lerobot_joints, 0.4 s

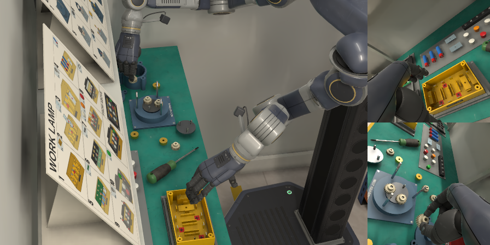R joints 60 56 -65 74 83 -82 -62, 517 -294 884, 0 0 -100, 42 91 0, 4, tips 15 34 124, 16 59 125, 7 45 65, -10 41 58, -22 42 52. L joints -49 39 77 125 -18 -100 -44, 426 247 939, 0 0 -100, -100 0 0, 96, tips 15 12 123, 21 -106 124, 4 -106 125, -13 -107 122, -28 -104 102. Torso joints 581. Base. Camera 794 1168 2146, -21 -68 -70, -96 27 3
{"right_j1.pos": 59.9, "right_j2.pos": 56.2, "right_j3.pos": -65.5, "right_j4.pos": 73.6, "right_j5.pos": 82.6, "right_j6.pos": -81.9, "right_j7.pos": -61.9, "right_grip.pos": 4, "right_thumb_x.pos": 15.1, "right_thumb_y.pos": 33.6, "right_thumb_z.pos": 123.7, "right_index_x.pos": 16.1, "right_index_y.pos": 59.3, "right_index_z.pos": 125.0, "right_middle_x.pos": 6.7, "right_middle_y.pos": 45.0, "right_middle_z.pos": 64.8, "right_ring_x.pos": -9.6, "right_ring_y.pos": 41.4, "right_ring_z.pos": 57.7, "right_little_x.pos": -21.5, "right_little_y.pos": 41.6, "right_little_z.pos": 52.0, "left_j1.pos": -49.2, "left_j2.pos": 39.3, "left_j3.pos": 76.5, "left_j4.pos": 124.9, "left_j5.pos": -17.7, "left_j6.pos": -99.9, "left_j7.pos": -43.8, "left_grip.pos": 100, "left_thumb_x.pos": 15.1, "left_thumb_y.pos": 12.0, "left_thumb_z.pos": 123.1, "left_index_x.pos": 21.1, "left_index_y.pos": -105.7, "left_index_z.pos": 124.2, "left_middle_x.pos": 4.0, "left_middle_y.pos": -106.2, "left_middle_z.pos": 125.3, "left_ring_x.pos": -12.5, "left_ring_y.pos": -106.9, "left_ring_z.pos": 121.5, "left_little_x.pos": -28.1, "left_little_y.pos": -104.4, "left_little_z.pos": 102.2, "t1.pos": 581.5, "forward.pos": 0.0, "left.pos": 0.0, "turn_left.pos": 0.0}

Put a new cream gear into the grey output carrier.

{"right_j1.pos": 54.0, "right_j2.pos": 56.2, "right_j3.pos": -68.0, "right_j4.pos": 77.3, "right_j5.pos": 85.6, "right_j6.pos": -85.5, "right_j7.pos": -66.6, "right_grip.pos": 0, "right_thumb_x.pos": 16.2, "right_thumb_y.pos": 38.1, "right_thumb_z.pos": 122.3, "right_index_x.pos": 16.3, "right_index_y.pos": 54.9, "right_index_z.pos": 123.6, "right_middle_x.pos": 6.7, "right_middle_y.pos": 45.0, "right_middle_z.pos": 64.8, "right_ring_x.pos": -9.7, "right_ring_y.pos": 41.5, "right_ring_z.pos": 57.6, "right_little_x.pos": -21.0, "right_little_y.pos": 41.2, "right_little_z.pos": 52.2, "left_j1.pos": -49.1, "left_j2.pos": 39.4, "left_j3.pos": 76.3, "left_j4.pos": 124.9, "left_j5.pos": -17.8, "left_j6.pos": -100.0, "left_j7.pos": -43.8, "left_grip.pos": 100, "left_thumb_x.pos": 15.1, "left_thumb_y.pos": 12.0, "left_thumb_z.pos": 123.1, "left_index_x.pos": 21.1, "left_index_y.pos": -105.7, "left_index_z.pos": 124.2, "left_middle_x.pos": 4.0, "left_middle_y.pos": -106.2, "left_middle_z.pos": 125.3, "left_ring_x.pos": -12.5, "left_ring_y.pos": -106.9, "left_ring_z.pos": 121.6, "left_little_x.pos": -28.1, "left_little_y.pos": -104.4, "left_little_z.pos": 102.2, "t1.pos": 580.5, "forward.pos": 0.1, "left.pos": 0.0, "turn_left.pos": 0.0}
